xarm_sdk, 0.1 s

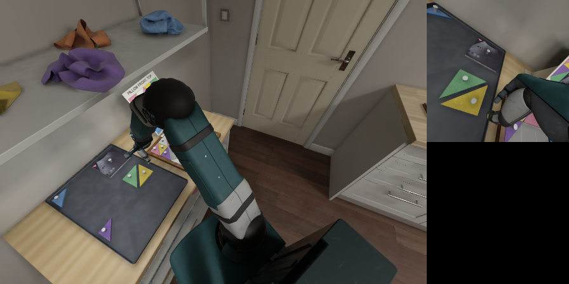R 573 132 86, -24 -3 -97, 95 19 -24, 12, tips 15 28 125, 15 66 125, 6 44 74. Base. Camera 4 129 769, 54 -37 -76, -56 -83 0
arm.set_servo_cartesian([573.4, 132.3, 86.3, -166.2, -0.7, 101.1])
arm.set_gripper_position(103)
arm.move_thumb(15.4, 28.0, 124.6)
arm.move_index(15.2, 65.6, 125.3)
arm.move_middle(6.0, 43.7, 74.3)
base.move(0.0, 0.0, 0.0)

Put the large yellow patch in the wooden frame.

arm.set_servo_cartesian([564.0, 165.6, 63.9, -166.2, 0.0, 106.5])
arm.move_thumb(15.0, 28.6, 124.5)
arm.move_index(14.6, 65.7, 125.4)
arm.move_middle(6.0, 43.8, 74.5)
